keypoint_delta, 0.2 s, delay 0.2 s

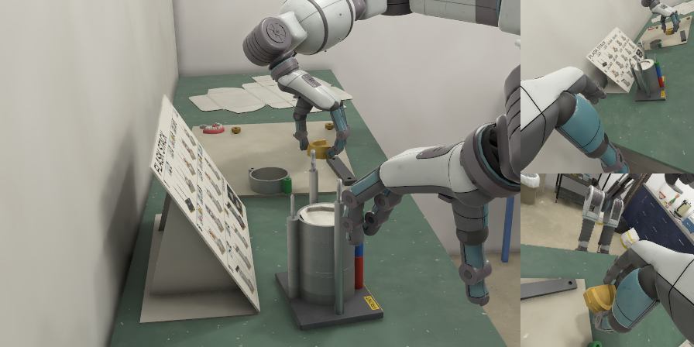R 112 502 1463, 0 100 -1, 84 0 -54, 54, tips 22 19 153, 30 94 155, 5 93 154. L 154 358 669, -4 97 23, 69 19 -70, 119, tips 22 14 152, 30 -130 154, 6 -130 154. Base. Camera 620, -1 36 93, 100 4 0

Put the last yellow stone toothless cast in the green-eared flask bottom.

R498466458523500505474500493t501517498i499489499m501494499 L500500500 B500500500
